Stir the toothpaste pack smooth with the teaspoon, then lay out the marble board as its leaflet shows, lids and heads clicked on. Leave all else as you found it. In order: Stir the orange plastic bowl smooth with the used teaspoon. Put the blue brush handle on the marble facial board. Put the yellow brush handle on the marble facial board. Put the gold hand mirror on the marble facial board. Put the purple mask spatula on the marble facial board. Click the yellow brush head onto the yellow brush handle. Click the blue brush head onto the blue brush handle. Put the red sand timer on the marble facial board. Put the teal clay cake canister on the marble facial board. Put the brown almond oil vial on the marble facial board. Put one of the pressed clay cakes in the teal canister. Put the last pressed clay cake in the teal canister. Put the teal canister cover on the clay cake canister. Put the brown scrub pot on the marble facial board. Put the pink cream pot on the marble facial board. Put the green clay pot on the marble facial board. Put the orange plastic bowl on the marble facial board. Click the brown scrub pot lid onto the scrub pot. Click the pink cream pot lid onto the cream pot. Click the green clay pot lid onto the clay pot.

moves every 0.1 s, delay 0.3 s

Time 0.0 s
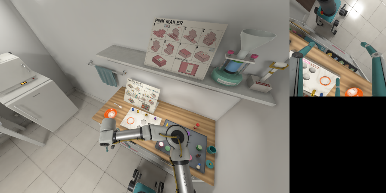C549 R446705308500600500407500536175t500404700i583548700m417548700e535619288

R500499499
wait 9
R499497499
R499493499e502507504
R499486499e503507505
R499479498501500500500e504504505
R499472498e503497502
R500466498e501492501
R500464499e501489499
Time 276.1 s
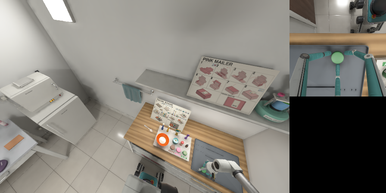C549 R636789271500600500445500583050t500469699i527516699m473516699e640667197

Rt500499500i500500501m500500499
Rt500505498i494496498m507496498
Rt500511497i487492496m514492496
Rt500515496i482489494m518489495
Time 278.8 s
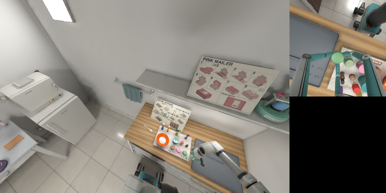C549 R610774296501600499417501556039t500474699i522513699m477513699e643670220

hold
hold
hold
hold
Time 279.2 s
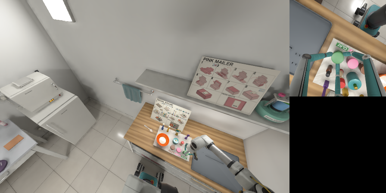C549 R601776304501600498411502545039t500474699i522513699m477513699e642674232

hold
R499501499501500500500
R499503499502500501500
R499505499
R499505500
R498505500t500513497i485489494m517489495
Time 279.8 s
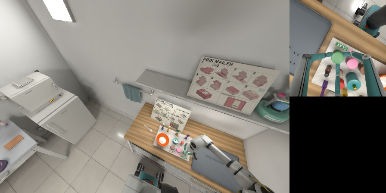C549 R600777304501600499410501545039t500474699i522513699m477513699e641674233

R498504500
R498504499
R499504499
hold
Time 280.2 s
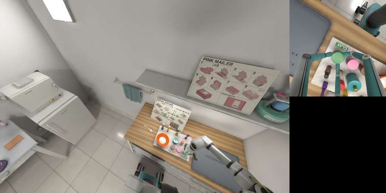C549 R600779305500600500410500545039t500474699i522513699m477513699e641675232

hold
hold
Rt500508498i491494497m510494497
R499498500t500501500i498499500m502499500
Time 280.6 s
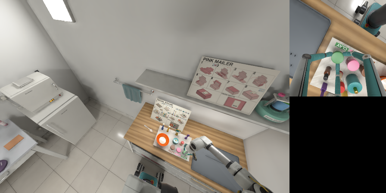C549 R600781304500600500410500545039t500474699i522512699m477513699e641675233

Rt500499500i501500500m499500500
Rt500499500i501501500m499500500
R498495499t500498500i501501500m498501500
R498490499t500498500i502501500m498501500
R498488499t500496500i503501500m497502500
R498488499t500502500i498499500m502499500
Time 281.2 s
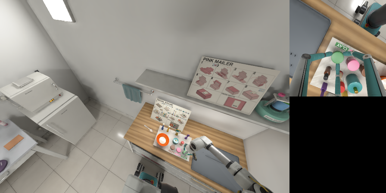C549 R600780305500600500410500545043t500472699i524513699m476514699e641675233

R498491499t500509500i492496500m508495500
Rt500511500i490495500m510494500
Rt500506500i496498500m505497500
R499499500t500505499i494496498m507496498
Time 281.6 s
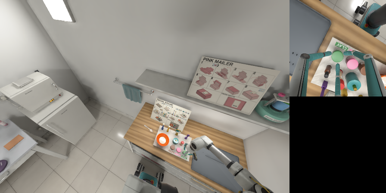C549 R600778304500600500410500545047t500469699i526514699m474515699e642675232

R499502500t500501500i499499500m502499500
R499506500t500501500m502499500
R499508499t500506499i494497499m507496498
R499509499t500503501i498499501m501499501
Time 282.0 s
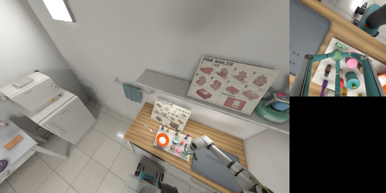C549 R600777304500600500410500545026t500480699i517510699m483510699e642674232

R499511499t500504499i495498499m505497499
R498513499t500508498i490494497m509495497
R498513499t500512496i486492495m513492495
Rm512493496
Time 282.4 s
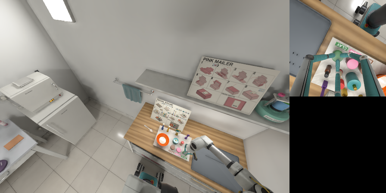C549 R601778305500600500411500545016t500484699i513507698m489506698e642675232

R496511500m507497498
Rt500504500i496499499m504500499
Rt500502502i499501501m501502501
Rt500500502i501502502m498503502
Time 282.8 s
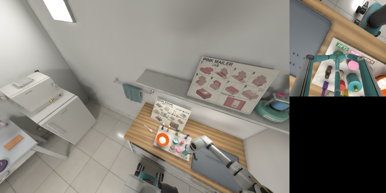C549 R601779305501600500411500545000t500490695i505502695m496500695e642675234

R496508500t500499502i502503502m497504502
R496500500t500497502i504504502m495505502
R497491499t500494503i508506503m491507503
R497484499t500492503i510507503m490508503e502491493
R498478496t500493502i509505502m491506502
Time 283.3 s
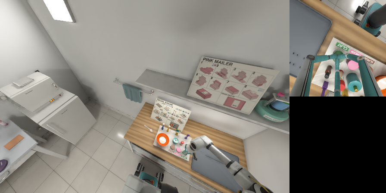C549 R601779306501600500411501545001t500490696i505502696m495501696e642675234

R498470487t500491501i509505501m491505501
R499465476t500488501i511507501m489506501
R500460463t500484500i514508500m486508500
R500458455t500484500i515509500m485509500
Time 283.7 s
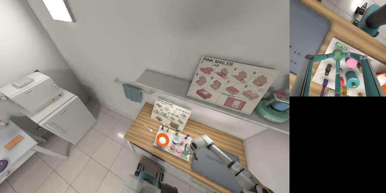C549 R600775304500600500410500544024t500481699i516509699m484509699e642674232

R500457449t500484500i515508500m485509500
R500458448
R500459450i505503500m495503500
R500462454
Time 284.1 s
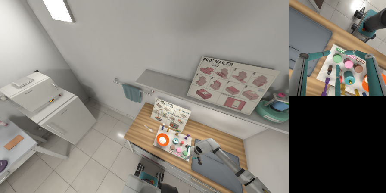C549 R601763293500600501410500545063t500461700i533519699m467519699e643669220

R500470463
R499478473
hold
R498494493
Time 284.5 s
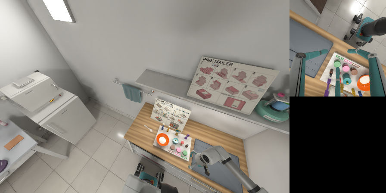C549 R601750278500600501411499545079t500454700i540523699m460523700e642664202

R499497498
hold
hold
hold
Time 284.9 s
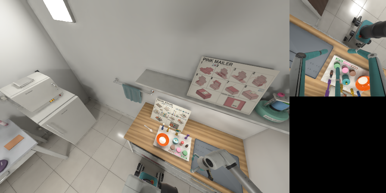C549 R601747273500600500410500544079t500454700i540523699m460523700e640662195

hold
hold
hold
hold
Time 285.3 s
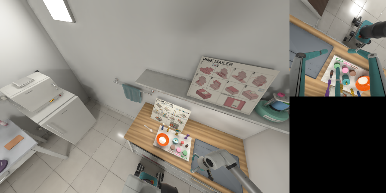C549 R601746273500600500410500545079t500454700i540523699m460523700e640662195

hold
hold
hold
hold
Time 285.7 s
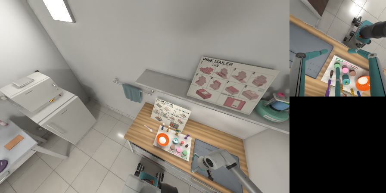C549 R601746273500600500410500545079t500454700i540523699m460523700e640662195

done
